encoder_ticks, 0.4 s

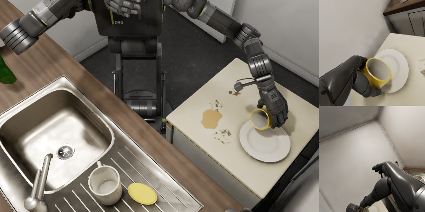R joints 99 24 -49 137 -141 78 -46, 313 76 1392, 19 97 -17, 92 -12 36, 96, tips 15 -12 123, 21 106 124, 4 106 125, -13 107 122, -28 104 102. L joints 24 61 -3 99 36 -86 29, 465 549 976, -6 16 -99, -89 -46 -2, 71, tips 15 -4 125, 21 -90 125, 4 -90 125, -12 -88 122, -28 -86 109. Torso joints 314. Camera 1062 135 1896, -58 0 -82, 0 100 0
3170,2323,1487,3603,438,2930,1530,96,15,-12,123,21,106,124,4,106,125,-13,107,122,-28,104,102,2320,2745,2018,3170,2456,1067,2376,71,15,-4,125,21,-90,125,4,-90,125,-12,-88,122,-28,-86,109,314

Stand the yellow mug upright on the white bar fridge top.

3170,2324,1487,3603,439,2930,1530,96,15,-12,123,21,106,124,4,106,125,-13,107,122,-28,104,102,2058,2706,2321,3241,2562,1150,2429,56,15,-48,117,20,-64,123,4,-77,124,-12,-82,122,-28,-87,109,314
